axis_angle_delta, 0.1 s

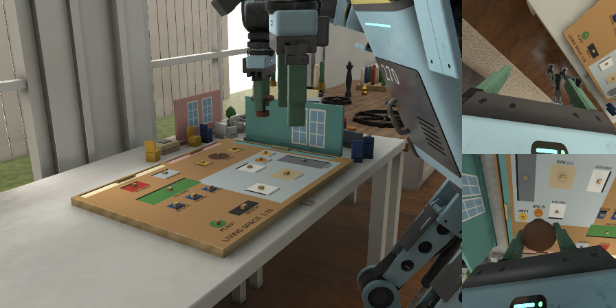R 389 -164 167, 0 1 -100, 30 95 1, 56. L 385 376 269, 0 1 -100, 0 -100 -1, 110. Base. Camera 458 977 393, 1 -95 -30, -100 0 -3

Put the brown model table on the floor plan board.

right position: 3.7 -1.5 -2.9; rotation: 0.00 -0.04 -1.00 5.9; gripper: 4.8
left position: 0.0 0.0 0.0
base: 0.0 0.0 0.0
